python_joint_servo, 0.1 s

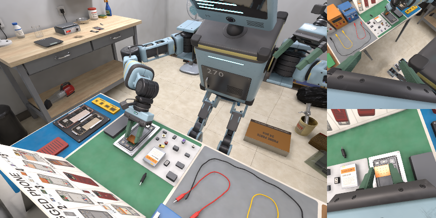R joints 113 35 -86 95 -124 75 63, 653 -174 898, 54 -1 -84, -1 -100 0, 41. L joints 128 67 -22 141 129 -100 -144, 260 234 1189, 47 -42 -77, -76 -64 -11, 110. Torso joints 373. Base. Camera 984 209 1452, -63 -44 -64, -57 82 0
right.servo_j([1.970, 0.618, -1.500, 1.653, -2.171, 1.306, 1.107])
right.gripper.move(0.041)
left.servo_j([2.234, 1.177, -0.376, 2.459, 2.259, -1.750, -2.505])
left.gripper.move(0.110)
torso.move(0.373)
base.move(0.000, 0.000, 0.000)

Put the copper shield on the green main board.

right.servo_j([1.957, 0.609, -1.504, 1.628, -2.183, 1.287, 1.100])
right.gripper.move(0.038)
